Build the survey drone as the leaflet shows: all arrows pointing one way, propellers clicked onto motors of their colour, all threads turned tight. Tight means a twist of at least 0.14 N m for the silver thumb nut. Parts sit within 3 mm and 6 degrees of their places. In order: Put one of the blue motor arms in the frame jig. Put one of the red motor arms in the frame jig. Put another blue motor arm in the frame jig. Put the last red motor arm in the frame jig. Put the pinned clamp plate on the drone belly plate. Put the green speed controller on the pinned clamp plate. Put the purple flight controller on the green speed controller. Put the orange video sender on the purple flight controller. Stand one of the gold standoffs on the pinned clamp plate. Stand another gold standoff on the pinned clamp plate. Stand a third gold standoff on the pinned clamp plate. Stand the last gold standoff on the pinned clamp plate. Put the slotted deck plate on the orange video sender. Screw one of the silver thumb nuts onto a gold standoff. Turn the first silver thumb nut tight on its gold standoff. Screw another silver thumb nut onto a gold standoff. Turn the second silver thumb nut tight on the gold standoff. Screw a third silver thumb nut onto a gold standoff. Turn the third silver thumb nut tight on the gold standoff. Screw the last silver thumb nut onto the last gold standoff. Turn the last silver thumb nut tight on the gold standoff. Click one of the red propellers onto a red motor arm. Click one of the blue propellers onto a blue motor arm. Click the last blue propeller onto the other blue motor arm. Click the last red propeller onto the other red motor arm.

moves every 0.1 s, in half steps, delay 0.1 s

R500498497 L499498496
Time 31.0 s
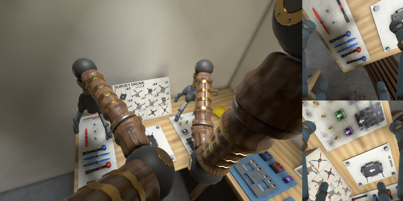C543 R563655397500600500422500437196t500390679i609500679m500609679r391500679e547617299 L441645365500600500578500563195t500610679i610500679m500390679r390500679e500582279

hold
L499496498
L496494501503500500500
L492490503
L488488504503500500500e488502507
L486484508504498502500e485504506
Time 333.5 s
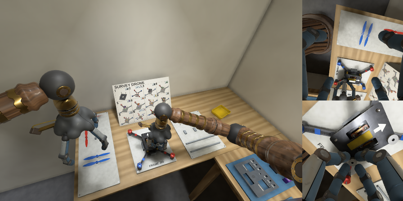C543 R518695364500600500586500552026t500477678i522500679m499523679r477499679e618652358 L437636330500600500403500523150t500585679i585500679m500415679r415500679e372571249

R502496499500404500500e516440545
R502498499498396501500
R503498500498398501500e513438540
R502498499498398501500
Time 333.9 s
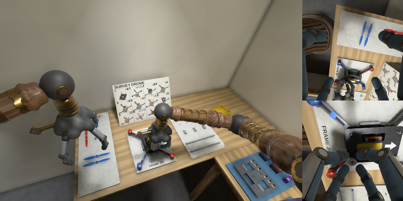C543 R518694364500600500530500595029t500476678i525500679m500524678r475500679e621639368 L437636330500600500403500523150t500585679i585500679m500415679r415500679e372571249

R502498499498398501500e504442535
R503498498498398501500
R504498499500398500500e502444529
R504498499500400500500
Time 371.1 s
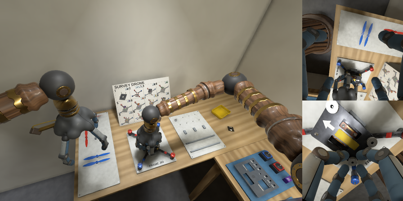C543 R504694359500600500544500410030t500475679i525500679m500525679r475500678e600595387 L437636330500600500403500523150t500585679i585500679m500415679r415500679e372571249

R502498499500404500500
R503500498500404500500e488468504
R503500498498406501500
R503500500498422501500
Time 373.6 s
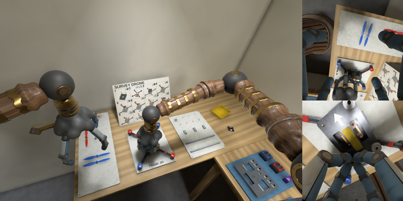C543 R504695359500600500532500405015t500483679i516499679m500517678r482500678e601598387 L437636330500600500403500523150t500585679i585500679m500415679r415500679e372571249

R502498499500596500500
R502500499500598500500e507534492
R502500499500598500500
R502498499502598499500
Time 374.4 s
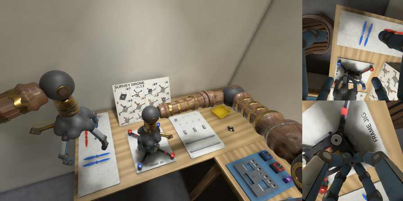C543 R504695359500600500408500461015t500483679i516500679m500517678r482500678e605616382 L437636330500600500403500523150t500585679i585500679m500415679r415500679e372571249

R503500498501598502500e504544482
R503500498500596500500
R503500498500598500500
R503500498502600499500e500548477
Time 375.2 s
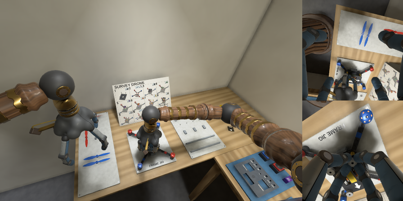C543 R504695359500600499457500591015t500483678i517500679m501517678r482500678e607638371 L437636330500600500403500523150t500585679i585500679m500415679r415500679e372571249

R503500498502602499500e492554466
R503500498502604499500
R503500498502604499500e487554460
R503500498502606499500
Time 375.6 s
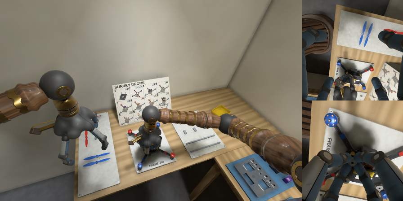C543 R504695359500600499535501594015t500483679i517500679m501517678r483500678e605650362 L437636330500600500403500523150t500585679i585500679m500415679r415500679e372571249

R503500498502606499500t500507496i489501494m499490495r509498496e483554453
R503498498503574500500t500503498i495501497m500496498r504499498e488530474
R503496498503530500500t500500499i500501500m500501500r500501500e498500501
Rt500499500i501500500m500501500r499500500
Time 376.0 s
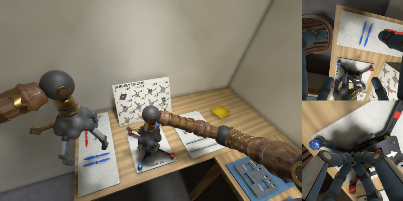C543 R504695359500600500584500555016t500482679i517500679m501517678r482500678e603657356 L437636330500600500403500523150t500585679i585500679m500415679r415500679e372571249

Rt500499500i501500500m500502500r498500500
Rt500498500i502500500m500502500r498500500
Rt500496500i504500500m500504500r496500500
Rt500495500i507500499m499505500r495500500
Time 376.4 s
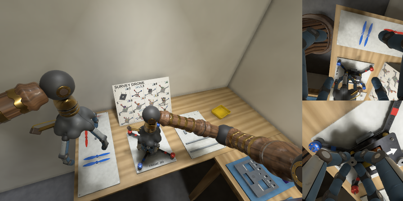C543 R504695359500600500584500554021t500479679i520500679m501520678r480500678e603657357 L437636330500600500403500523150t500585679i585500679m500415679r415500679e372571249

R502498499500474500500i505500499
R502496499500432500500e509458538
R502496499500402500500
R503498500498394501500e513438548
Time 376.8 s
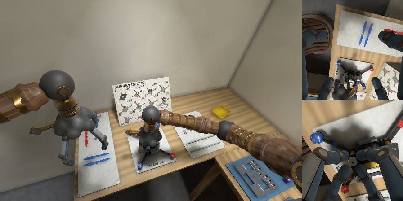C543 R504694359500600501552499585029t500475679i525500679m500524678r476500678e605649363 L437636330500600500403500523150t500585679i585500679m500415679r415500679e372571249

R504498499498394501500m500501500
R504498499498396501500e507440540
R503498498499398498500
R502498499500398500500
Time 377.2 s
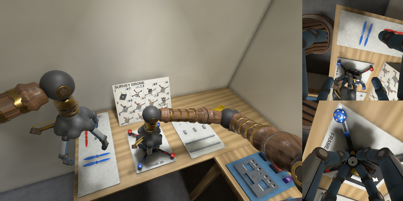C543 R504694359500600500475500597030t500475679i525500679m500525678r476500678e606636372 L437636330500600500403500523150t500585679i585500679m500415679r415500679e372571249

R502498499498398501500e500446530
R503498500498400501500
R503498500500402500500
R503498498500402500500e494450522
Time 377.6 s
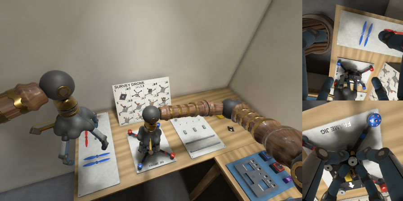C543 R504694359500600500414500551030t500475679i525500679m500525678r476500678e607625378 L437636330500600500403500523150t500585679i585500679m500415679r415500679e372571249

R503498498500402500500
R503498500500404500500
R502498499497404500500e490454517
R502498499500402500500
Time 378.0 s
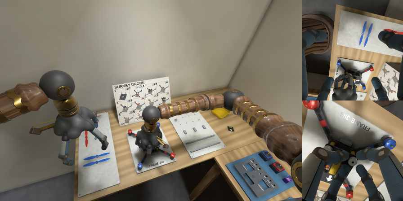C543 R504694359500600500402500479030t500475679i525500679m500525678r476500678e605614382 L437636330500600500403500523150t500585679i585500679m500415679r415500679e372571249

R502498499500402500500
R503498498500402500500e488462511
R503498500500404500500
R504498499500404500500e490460510
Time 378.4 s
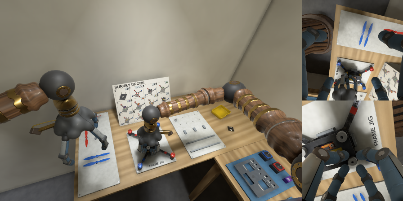C543 R504694359500600500443500418030t500475679i525500679m500525678r476500678e603605385 L437636330500600500403500523150t500585679i585500679m500415679r415500679e372571249

R503498498498402501500
R502498499498402501500
R502498499500404500500e486462508
R503498498500404500500
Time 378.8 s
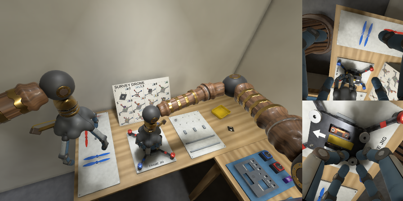C543 R504694359500600500514500401030t500475679i525500679m500525678r476500678e601597387 L437636330500600500403500523150t500585679i585500679m500415679r415500679e372571249

R504498499500406500500
R502498499500406500500e488472504
R502500499500406500500
R502500499498408501500e490474503
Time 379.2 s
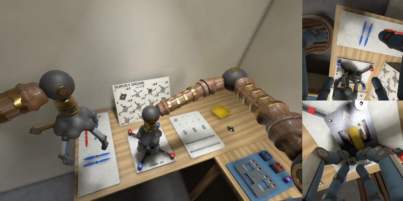C543 R504694359501600500577500436030t500475679i525500679m500525678r476500678e598590388 L437636330500600500403500523150t500585679i585500679m500415679r415500679e372571249

R504500499498408501500
R504500499501410502500
R502498499501442502500
R502498499500480500500e493492500
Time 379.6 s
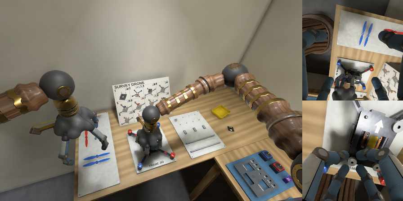C543 R504695359500600500600500491030t500475679i525500679m500525678r476500678e597586388 L437636330500600500403500523150t500585679i585500679m500415679r415500679e372571249

hold
hold
R503500498500498500500t500502500i498500500m500499500r501500500
R503500498500494500500t500505500i496500500m500496500r504500500
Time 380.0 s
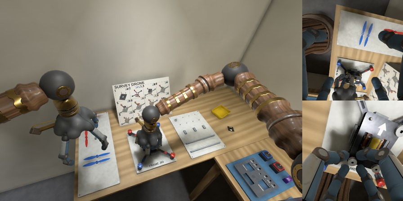C543 R504695359500600500600500493030t500476679i525500679m500525678r476500678e596585388 L437636330500600500403500523150t500585679i585500679m500415679r415500679e372571249

Rt500505500
R504498499500502500500t500505500i495500500m500496500r504500500
Rt500505500i495500500m500495500r505500500
R503500498500502500500t500501499i495500500
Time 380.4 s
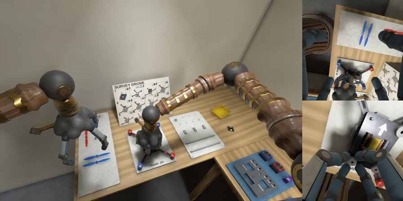C543 R504695359500600500600500493020t500481680i520500679m500520679r480500679e596585388 L437636330500600500403500523150t500585679i585500679m500415679r415500679e372571249

R503500498500504500500t500500499i495500500m500495500r505500500
R504500499500510500500i500501500m500495500r500500499
R503500498501540502500t500502499i498500499m500499499r502500499
R502500499501576502500t500506498i493501496m500496497r506500497e509524498
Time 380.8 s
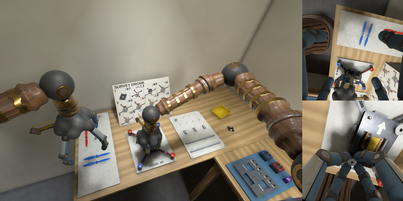C543 R504695359500600500598500479017t500480679i519500680m500517679r481500679e597587388 L437636330500600500403500523150t500585679i585500679m500415679r415500679e372571249

R502500499500592500500t500509496i489500494m500492495r511500495
R503500500500594500500t500509496i487500493m499489494r512499494e508530497
R503500500500594500500
R504498499500596500500e509530496
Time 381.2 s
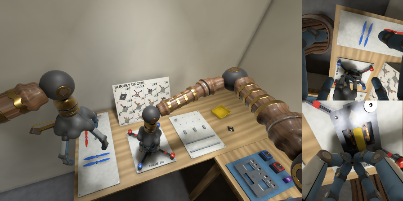C543 R504695359500600500560500420015t500482679i517500679m500516678r483501679e599593387 L437636330500600500403500523150t500585679i585500679m500415679r415500679e372571249

R503498498500596500500
R503500498500596500500m500490494
R504500499500598500500e508532494
R504500499502598499500
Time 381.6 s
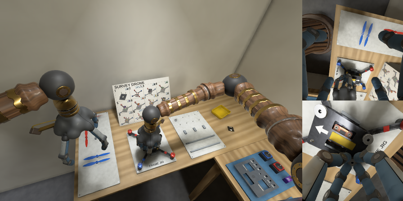C543 R504695359500600499490499401015t500482679i517500678m500517678r483501679e602600386 L437636330500600500403500523150t500585679i585500679m500415679r415500679e372571249

R504500499502598499500
R504498499500598500500
R504498499500598500500e507538490
R504500499500598500500
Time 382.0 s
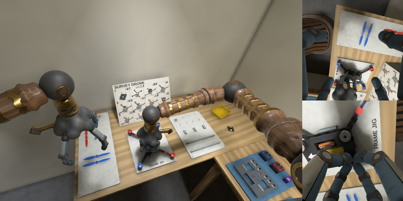C543 R504695359500600500424500435015t500483678i517500678m500517678r483501679e604609384 L437636330500600500403500523150t500585679i585500679m500415679r415500679e372571249

R503500498500598500500m500489494r512497493
R504498499500598500500e505542486
R504500499500596500500
R503500498500596500500
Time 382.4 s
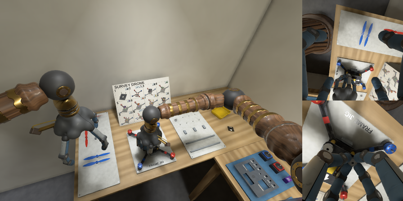C543 R504695359500600500400500504015t500483678i517500679m500517678r483501678e606619381 L437636330500600500403500523150t500585679i585500679m500415679r415500679e372571249

R503500498500598500500e501544482
R504500499500598500500
R503500498500598500500
R503500498500600500500e498550474
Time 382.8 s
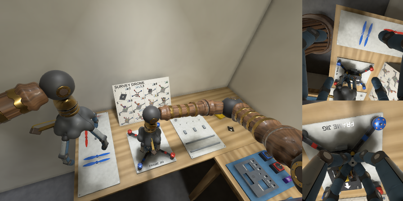C543 R504695359500600500430500571015t500483678i517500679m500517678r483501678e607630376 L437636330500600500403500523150t500585679i585500679m500415679r415500679e372571249

R503500498502602499500
R503500498502602499500
R503498498500602500500e495554466
R503498498500602500500
